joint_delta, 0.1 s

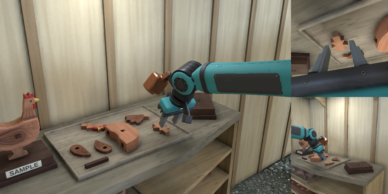R joints -30 -26 129 -12 49 24, 454 189 72, 49 10 -87, -21 98 0, 42. Camera -454 515 565, 89 -24 -38, -26 -96 -1

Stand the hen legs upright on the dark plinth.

R504505505501489497500
